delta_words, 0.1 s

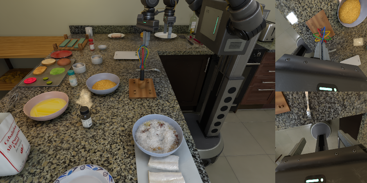R 208 304 1134, 0 100 0, -9 0 100, 110. L 47 276 844, -5 100 -5, -75 0 67, 2. Camera 559, 1 58 82, 100 -1 0

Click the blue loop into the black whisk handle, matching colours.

R right 0 L down 3 near 1 close 2
